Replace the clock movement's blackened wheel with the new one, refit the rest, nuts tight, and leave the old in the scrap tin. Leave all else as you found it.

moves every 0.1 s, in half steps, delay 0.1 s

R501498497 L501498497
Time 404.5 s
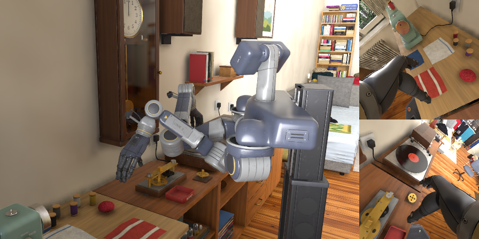C514 R513609637488599497550509586096t515488623i521606624m504606625r487607622l472604602e495597551 L458616523497599516555488583096t515512623i521394624m504394625r487393622l472396602e541604528

B496497494
B486491479
L507498500 B474483461
B466478450
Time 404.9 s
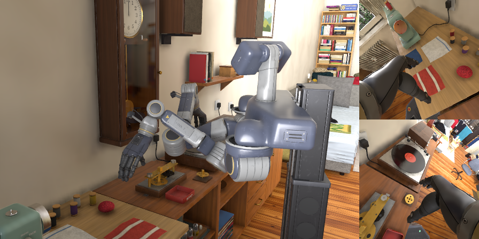C514 R521609641489599498553508584096t515488623i521606624m504606625r487607622l472604602e499597555 L461617529498599517558488581096t515512623i521394624m504394625r487393622l472396602e544604531

R516500506 L514494507 B465478450
B471482459
B484490476
hold
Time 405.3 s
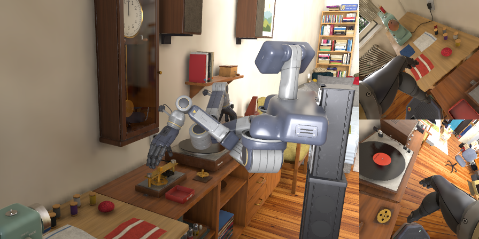C514 R560609655486599498564510576096t515488623i521606624m504606625r487607622l472604602e523597572 L485616553499599516569489572096t515512623i521394624m504394625r487393622l472396602e564604542

hold
hold
hold
hold
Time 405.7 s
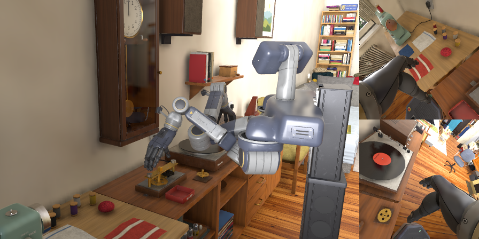C514 R557609654488599499564509576096t515488623i521606624m504606625r487607622l472604602e525597573 L481617551500599516569488572096t515512623i521394624m504394625r487393622l472396602e565604542

hold
hold
hold
hold
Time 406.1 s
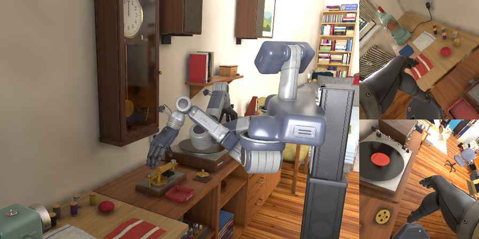C514 R558609654487599499565509576096t515488623i521606624m504606625r487607622l472604602e525597573 L483616552499599516569489572096t515512623i521394624m504394625r487393622l472396602e565604542

hold
hold
Ri501500500r500492501l500499501
Ri502500500m501500500r500462496l502480507
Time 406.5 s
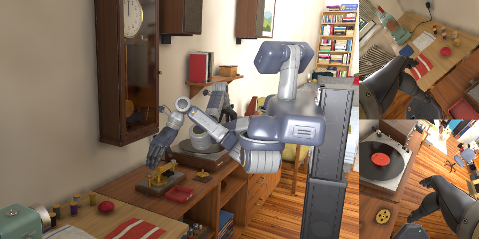C514 R558609654487599499565509576096t515488623i521606624m504606625r487605622l472604602e525597573 L483616552500599516569489572096t515512623i521394624m504394625r487393622l472396602e565604542

Rm502500500r502437471l505448499
Ri502500500m502500500r502445450l507437472
Rr502471451l505457452
Rr501494471
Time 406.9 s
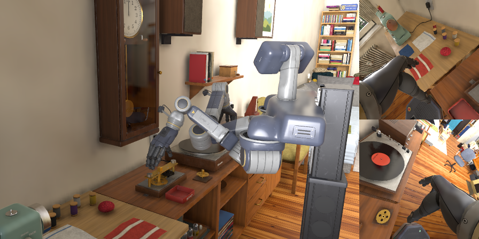C514 R558609654487599499565509576096t515488623i523605624m506606625r489541585l478544591e525597573 L483616552500599516569489572096t515512623i521394624m504394625r487393622l472396602e565604542

Rl500500480
Rr501501497
Re503508508
Rr500500499e506524513
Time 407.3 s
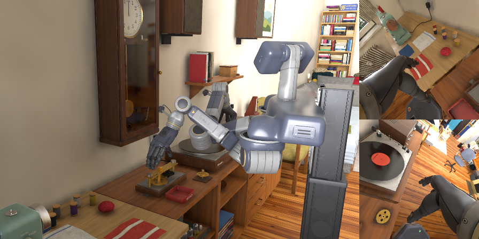C514 R558609654487599499565509576096t515488623i524605624m506606625r490540567l478539560e525597573 L483616552500599516569489572096t515512623i521394624m504394625r487393622l472396602e565604542

Rr500500499e510534522
R492498496501498502500t500507501i500490501m500492500 L495500489500498500500
R467498491504490502500t500512501i500485501m500488500 L479498473500494500500
R438498486508482502500t500512501i500486501m500488500 L461498449500486500500
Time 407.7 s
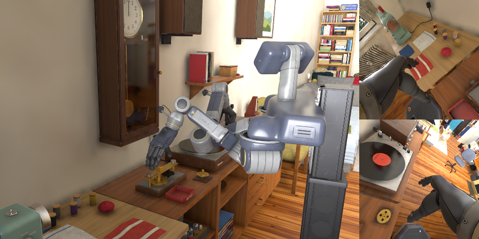C514 R555609654487599500562509578089t515494624i524596626m506600625r490540566l478539560e526603574 L481616550499599516567489573096t515512623i521394624m504394625r487393622l472396602e563604542

R414498483512476499500t500513500i500489500m500488500 L444500427500476500500
R398498481513472501500t500513500i500489500m500488500e514536464 L437500412500470500500e438490498
R394498482514470503500t500513500i500490500m500488500e519546478 L437498405501470502500e436486494
R397500482514470503500t500513500i500489500m500488500e519542485 L442498399501470502500e433490489
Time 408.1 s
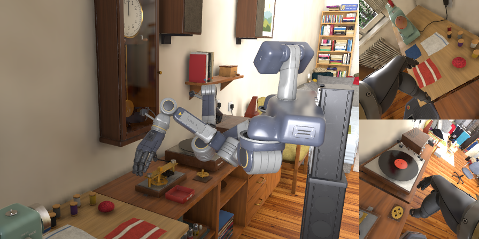C514 R536609651486599506547502588062t515508624i524584626m506587625r490540566l478539560e528608567 L468616534497599516553488584096t515512623i521394624m504394625r487393622l472396602e554603542

R398500481512470504500t500510500i500495500m500490500e515530483 L450500396500468500500e431494486
R400508480514468503500t500503500i500495500m500495500 L459500407500472500500e438494483
R402524479517466503500t500502500m500496500 L470498426500482500500e454496485
R414546483517462503500t500507499i499494499m500496499r500500499l501500499e537558483 L482498452498490501500e472498490
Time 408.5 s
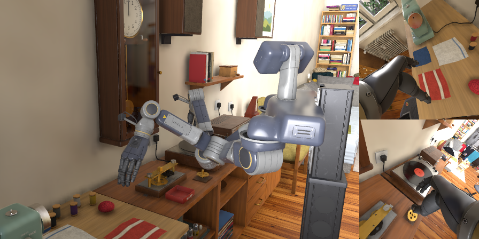C514 R513611648483598512525492597043t515518624i524576626m506576625r490540566l478539560e532616563 L457616514493599515534488593096t515512623i521394624m504394625r487393622l472396602e540601539

R432570488517460503500t500501500i500499500m500499500r499500500 L496498479
R454588492517462503500t500501500
R478600496515466504500t500498500r500500501
R493594497513470506500t500499500i500501500
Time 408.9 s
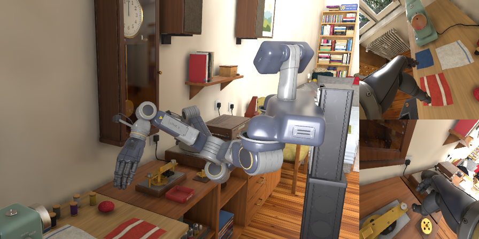C514 R498628645477596518496480598039t515520624i524574626m506574625r490540566l479539559e542630559 L456616509493599514531489594096t515512623i521394624m504394625r487393622l472396602e536601538

R502576499512478504500
R504550499507486503500
R503522501503494501500
R502502499
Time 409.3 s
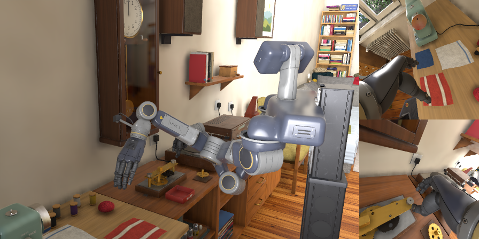C514 R498642646472594521482474595040t515520624i524574626m506575625r490540566l479539559e558644558 L456616510493599514531489594096t515512623i521394624m504394625r487393622l472396602e536601538

R501498497500500500500
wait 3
R503496498 L503498498
hold
R503498498
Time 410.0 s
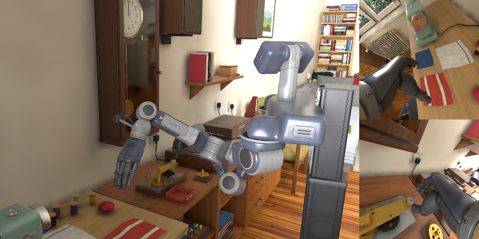C514 R498642645472594521482473595040t515520624i524574626m506575625r490540566l479539559e559644558 L456616509493599514532489594096t515512623i521394624m504394625r487393622l472396602e536601538

hold
hold
R497506502493500490500
R489516505484500479500
R484522508477498469500
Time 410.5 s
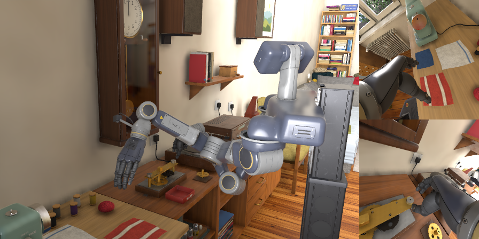C514 R498644646477596517481478596040t515520624i524574626m506575625r490540566l479539559e554641560 L456616509493599514532489594096t515512623i521394624m504394625r487393622l472396602e536601538

R484526508475498466500
R488524508482500473500
R493520504489500483500
R498520501494500492500
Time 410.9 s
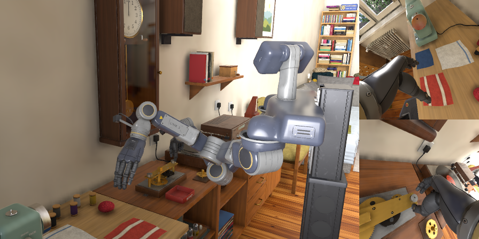C514 R495649647497600503478497597040t515520624i524574626m506575625r490540566l479539559e545634564 L456616510493599514532489594096t515512623i521394624m504394625r487393622l472396602e536601538

R502520499t500504500i500495500m500496500
R502514499t500505500m500495500
R501504497i500495500m500495500
Rt500504500i500494500m500495500
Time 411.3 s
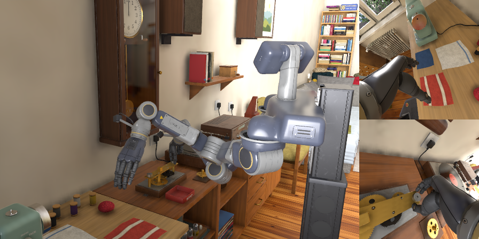C514 R495653647500600500478500597034t515522624i524571626m506572625r490540566l479539559e545634565 L456616509493599514532489594096t515512623i521394624m504394625r487393622l472396602e536601538

Rt500503500i500494500m500495500
Rt500503500i500494500m500495500
Rt500503500i500494500m500495500
Rt500504500i500499499m500495500
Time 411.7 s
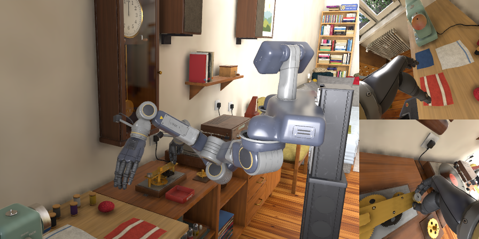C514 R495653647500600500478500597024t515526624i524565626m506566625r490540566l479539559e545634565 L456616509493599514532489594096t515512623i521394624m504394625r487393622l472396602e536601538

Rt500504500i500500499m500495500
Rt500504499i499495499m500498499r500500499
Rt501511497i499490498m500495497r500500497l500501498
Rt501515495i498488497m500493496l501500497
Rt501516495m500492496r500500497
Rt501514496m500493497r500500497l501500497
Rr500500497
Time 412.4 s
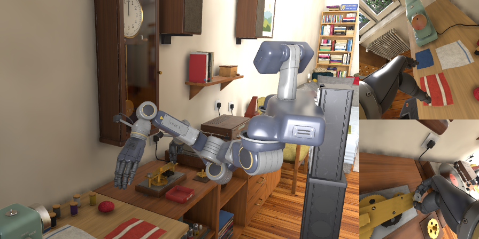C514 R495653647500600500478500597018t515529624i524563626m506563625r490540563l479539557e545634565 L456616510493599514532489594096t515512623i521394624m504394625r487393622l472396602e536601538

Rt502514496r500500497l500500498
Rt502516495i498489497m500492497r500500497l500500498
R503498498500492500500t503520494i498487496m499491496l500500498
R501498497500454500500t503521493m499490496r500501497l500501498e505506504
